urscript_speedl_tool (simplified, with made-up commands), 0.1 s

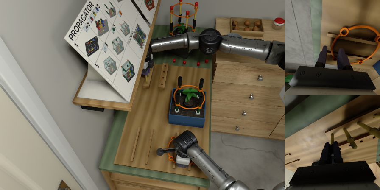R -46 969 959, 0 100 0, 44 0 90, 10. L 110 1031 450, 0 100 0, 19 1 98, 30. Base. Camera 1093, -5 77 63, 100 7 0

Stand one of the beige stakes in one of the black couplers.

right: speedl(in_tool([0.000, 0.000, -0.080, 0.00, 0.00, 0.00]), a=5)
right: rq_move(255)
left: speedl(in_tool([0.000, 0.000, 0.000, 0.00, 0.00, 0.00]), a=5)
left: rq_move(173)
set_base([0.000, 0.000, 0.00])
